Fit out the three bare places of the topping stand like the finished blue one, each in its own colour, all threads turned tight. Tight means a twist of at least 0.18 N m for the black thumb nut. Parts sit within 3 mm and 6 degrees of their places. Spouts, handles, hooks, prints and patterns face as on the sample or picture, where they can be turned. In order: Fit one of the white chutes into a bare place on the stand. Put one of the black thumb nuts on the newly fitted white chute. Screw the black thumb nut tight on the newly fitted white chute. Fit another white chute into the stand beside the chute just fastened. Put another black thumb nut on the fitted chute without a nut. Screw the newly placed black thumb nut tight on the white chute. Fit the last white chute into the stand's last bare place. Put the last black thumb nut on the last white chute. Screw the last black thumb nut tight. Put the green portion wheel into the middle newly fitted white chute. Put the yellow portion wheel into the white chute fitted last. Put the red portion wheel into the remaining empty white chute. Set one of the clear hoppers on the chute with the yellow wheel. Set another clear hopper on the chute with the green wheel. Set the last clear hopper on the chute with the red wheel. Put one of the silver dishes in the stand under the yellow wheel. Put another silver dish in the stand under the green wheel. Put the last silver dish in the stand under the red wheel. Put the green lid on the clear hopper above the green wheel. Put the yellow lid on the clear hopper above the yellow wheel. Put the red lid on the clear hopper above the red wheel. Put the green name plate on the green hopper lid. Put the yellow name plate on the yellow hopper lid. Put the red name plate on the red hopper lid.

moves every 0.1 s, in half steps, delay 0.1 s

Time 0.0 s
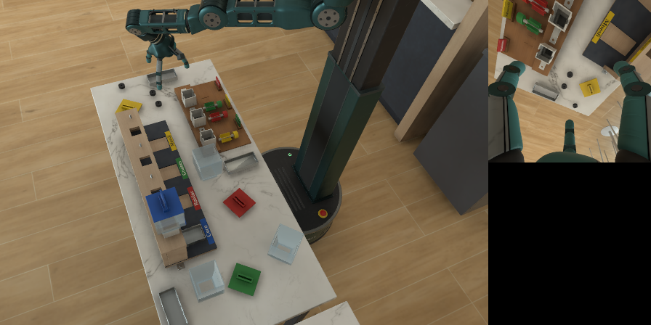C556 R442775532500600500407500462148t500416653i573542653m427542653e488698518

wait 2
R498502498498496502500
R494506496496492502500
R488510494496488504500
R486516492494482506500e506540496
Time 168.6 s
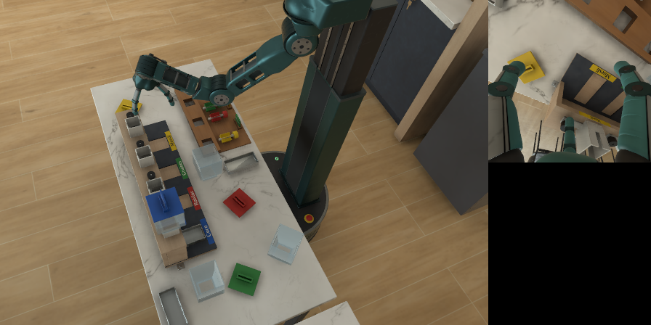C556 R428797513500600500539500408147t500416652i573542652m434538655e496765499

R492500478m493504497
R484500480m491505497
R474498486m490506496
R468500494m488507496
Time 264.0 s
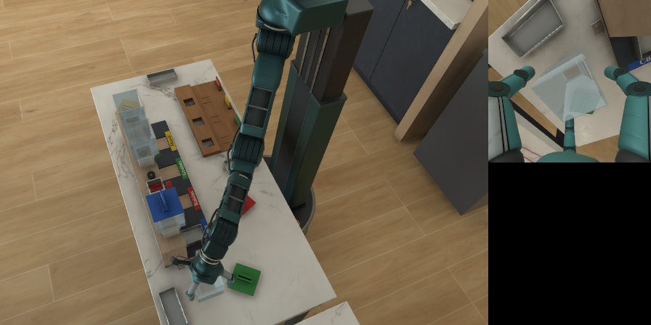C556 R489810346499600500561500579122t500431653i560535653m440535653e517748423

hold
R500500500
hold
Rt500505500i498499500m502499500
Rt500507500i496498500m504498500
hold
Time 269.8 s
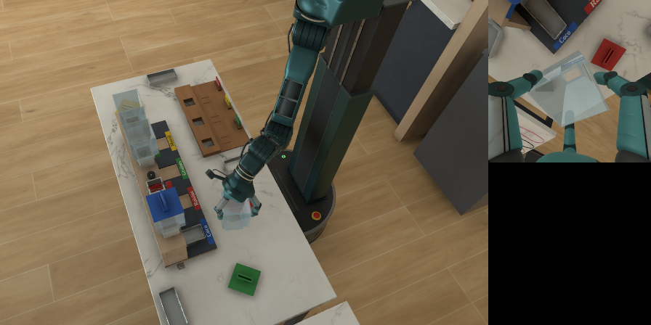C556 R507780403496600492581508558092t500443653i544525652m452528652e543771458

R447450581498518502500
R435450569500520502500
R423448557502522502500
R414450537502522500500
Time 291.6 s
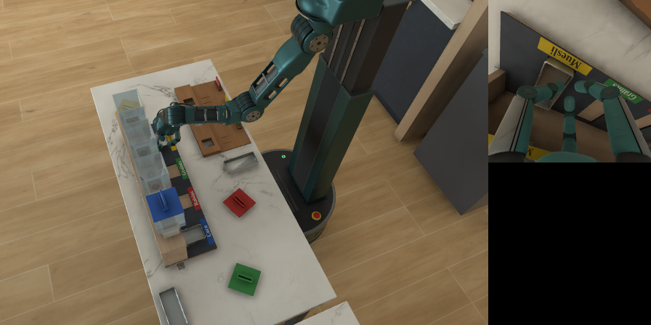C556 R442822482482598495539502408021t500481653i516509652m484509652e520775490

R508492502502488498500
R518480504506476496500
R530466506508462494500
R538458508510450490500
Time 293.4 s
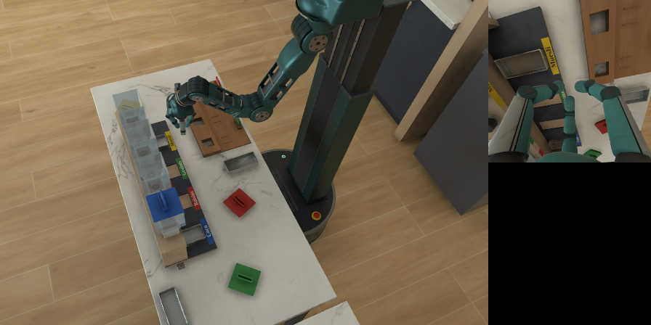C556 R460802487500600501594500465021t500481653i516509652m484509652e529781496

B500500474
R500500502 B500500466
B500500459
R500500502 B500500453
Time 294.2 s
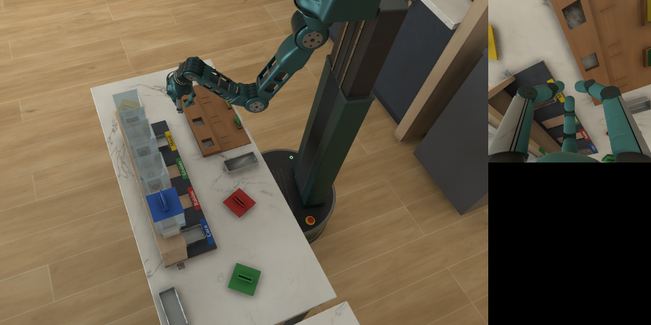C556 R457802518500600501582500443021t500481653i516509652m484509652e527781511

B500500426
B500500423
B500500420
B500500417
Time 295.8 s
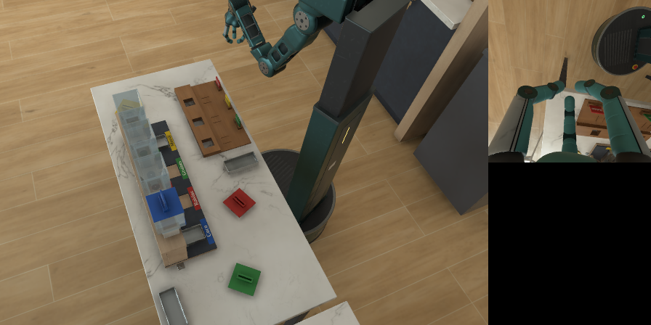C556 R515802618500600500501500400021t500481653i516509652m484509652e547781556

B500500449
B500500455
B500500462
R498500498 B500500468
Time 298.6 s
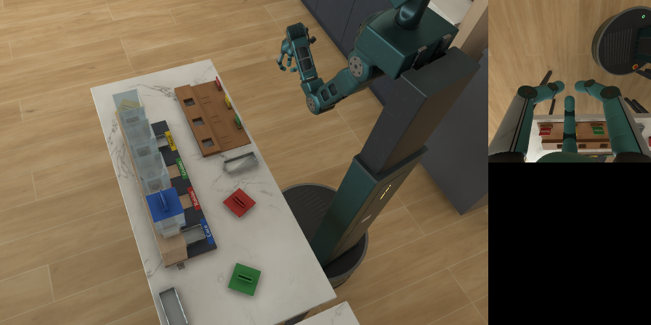C556 R561802570500600500489500401021t500481653i516509652m484509652e586781505

B500500547
R498500500 B500500552
B500500558
B500500564
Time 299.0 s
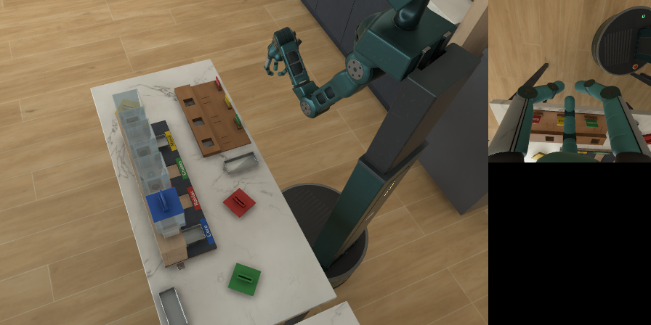C556 R547802563501600500502500400021t500481653i516509652m484509652e580781500

B500500569
R498500500500498500500 B500500573
B500500577
B500500580
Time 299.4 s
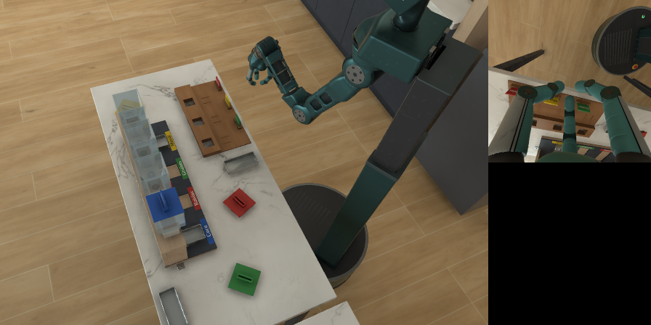C556 R524802543501600500527500404021t500481653i516509652m484509652e571781491

B500500582
B500500584
B500500585
B500500587
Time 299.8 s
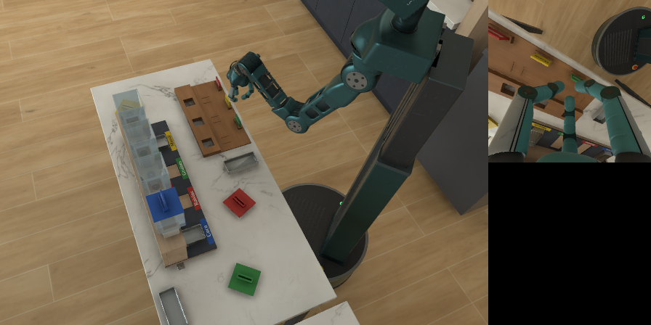C556 R506802518501600500550500413021t500481653i516509652m484509652e565781479

B500500586
B500500585
B500500583
B500500581
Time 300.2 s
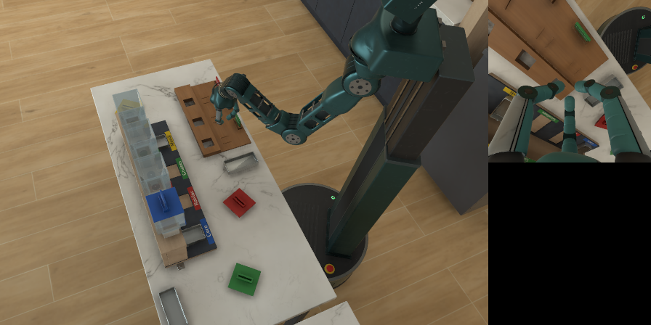C556 R495802489500600501570500428021t500481653i516509652m484509652e561781466

B500500578
B500500574
B500500570
B500500565
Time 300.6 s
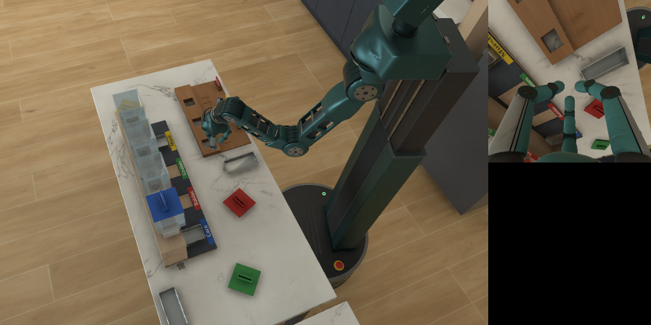C556 R491802464500600501582500443021t500481653i516509652m484509652e561781454

B500500560
B500500554
R500500502 B500500548
B500500541
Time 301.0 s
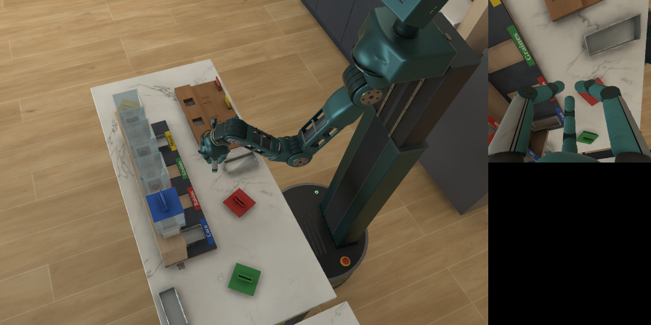C556 R492802441500600501592500460021t500481653i516509652m484509652e562781445

B500500534
B500500527
B500500520
R500500502 B500500512
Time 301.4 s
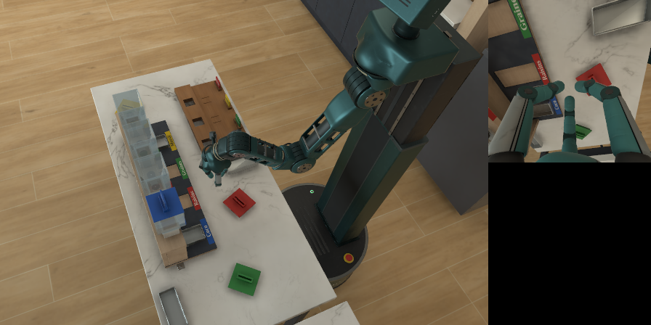C556 R494802431500600501595500467021t500481653i516509652m484509652e563781440

R500500502498502500500 B500500505
R500500502
hold
hold
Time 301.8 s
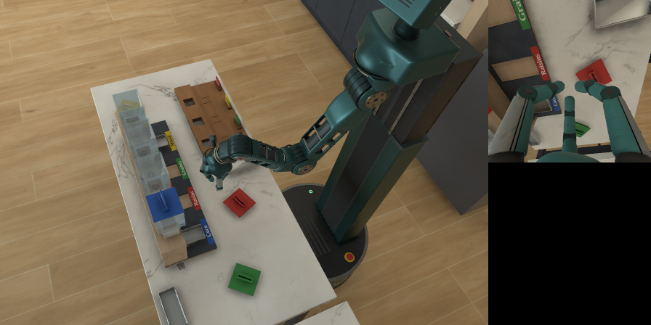C556 R494802429500600500595500468021t500481653i516509652m484509652e564781440

hold
R514504514500508502500t500499500m499500500
R528510530498518504500
R548518548496528506500
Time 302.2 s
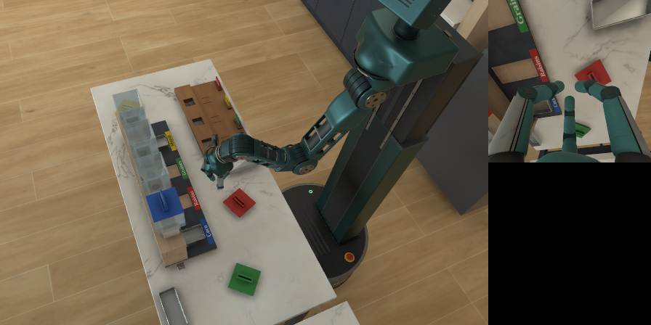C556 R498804434498600499592501460022t500480653i516509652m483510652e567782442

R559522561496536506500
R569526571496542506500
R571528575494546506500
R571528575494546506500
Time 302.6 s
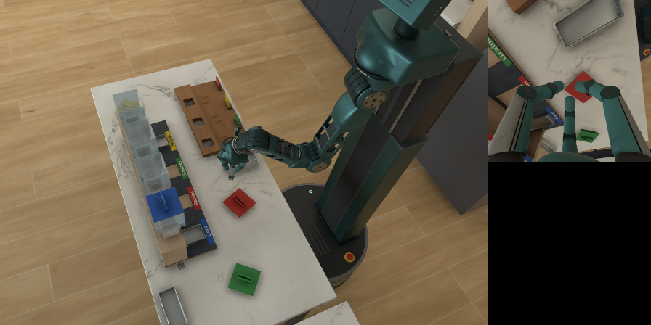C556 R511808447493600496577503437022t500480653i516509652m483510652e583787448

R571528575494544506500
R569528573494542506500
R563528567494540506500
R553528555494534504500
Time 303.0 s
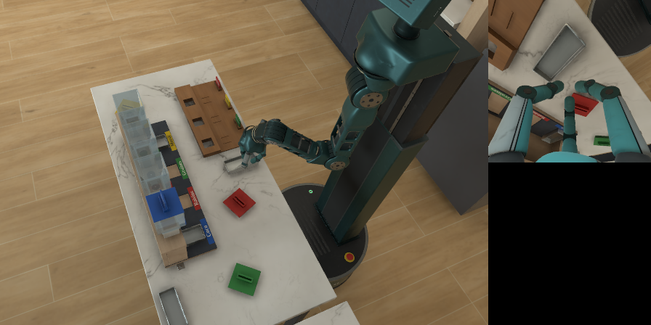C556 R527815464486599494551502414022t500480653i516509652m483510652e601788450

R538528538494526502500
R520528522496518502500
R508528510
R502518502502502500500
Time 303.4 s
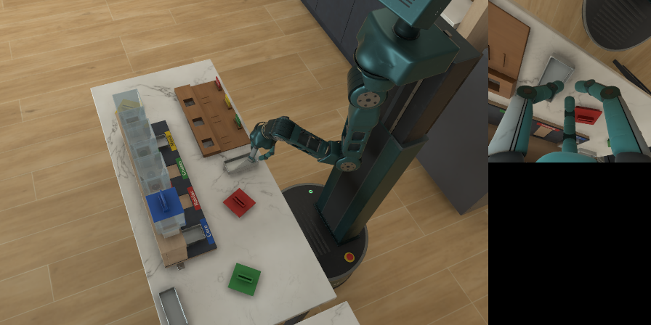C556 R530820468484598492541500409022t500480653i516509652m483510652e608788449

hold
hold
hold
R500516498500502500500
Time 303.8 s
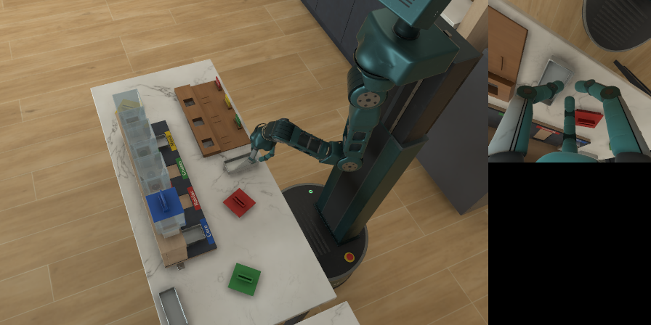C556 R531821468484598493541500409022t500480653i516509652m483510652e609787449

R500532494
R502540494
R500536498
R500530500
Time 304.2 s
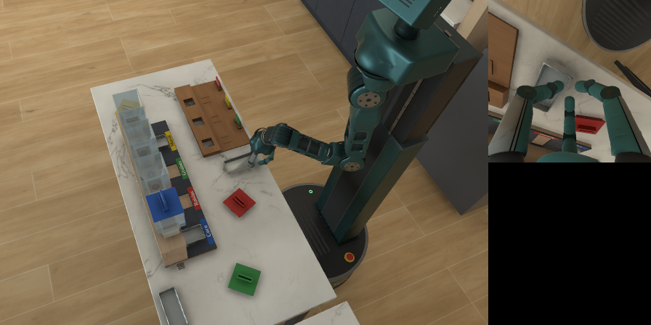C556 R531829467484598493540500408022t500480653i516509652m483510652e611787449

R500522500
hold
R500502500
R500500500
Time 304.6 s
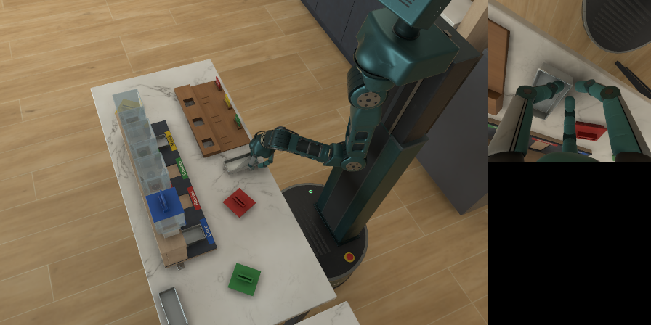C556 R531831467484598493540500408022t500480653i516509652m483510652e612787449

hold
Rt500503500i498499500m502499500
Rt500506500i496498500m504497500
hold
Rt500506500i496497500m505497500
Rt500506500i496497500m505497500
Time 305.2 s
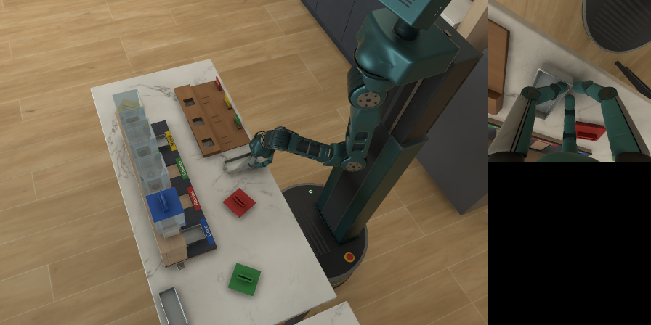C556 R531831467484598493540500408012t500486653i513507653m487507653e612787449

Rt500506500i496497500m505497500
Ri495497500m505497500
Rt500500499i495497499m501500499
Ri494496499m500500499
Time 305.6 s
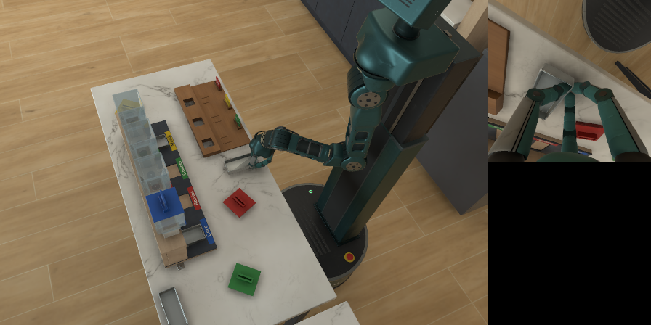C556 R531831467484598493540500408006t500488654i509505653m490506653e612787449

Rt500508496i492496495m508495495
Rt500519491i481489487m520488488
Rt500528484i472484476m529483477
Rt500529481i470483473m530483475
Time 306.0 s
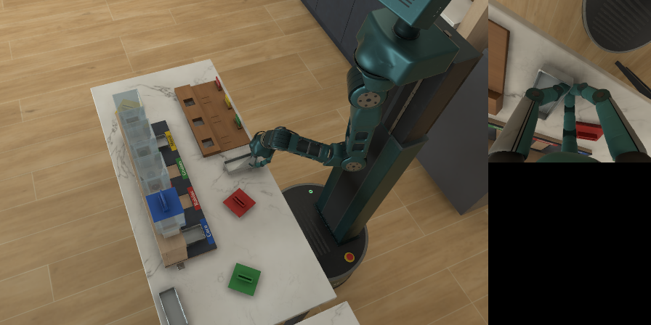C556 R531831467484598493540500408000t500490653i506504652m494503651e612787449

hold
hold
R500496500
R500490500
R500482500
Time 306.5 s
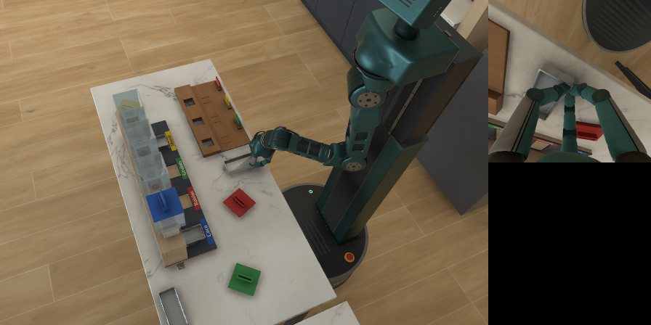C556 R531831467484598493540500408000t500490653i506503651m494503651e611787449

R500478500
R500482500
R498486500
R500492500
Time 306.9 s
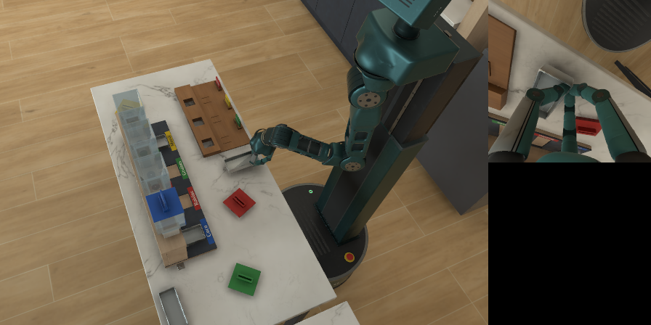C556 R531827467484598493540500408000t500490653i506503651m494503651e610787449

hold
hold
hold
R500494500
R500488500
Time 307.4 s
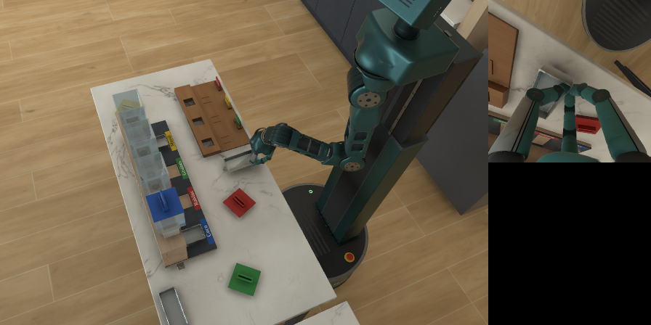C556 R531826467484599493540500408000t500490653i506503651m494503651e610787449

hold
hold
hold
B504500501
